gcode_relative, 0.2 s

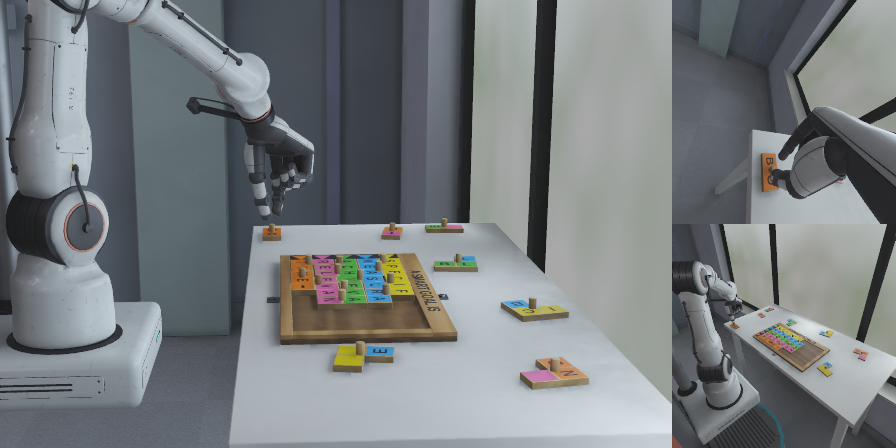R 374 440 59, 1 0 -100, 50 86 0, 7, tips 22 45 177, 22 87 178, 9 62 105, -14 57 94, -30 55 84. Base. Camera 384 -1474 448, 6 97 -22, 100 -6 0

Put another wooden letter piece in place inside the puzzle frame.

G91 G1 X-0.1 Y0.0 Z-1.9 A0.1 B0.2 C0.4 S8.0
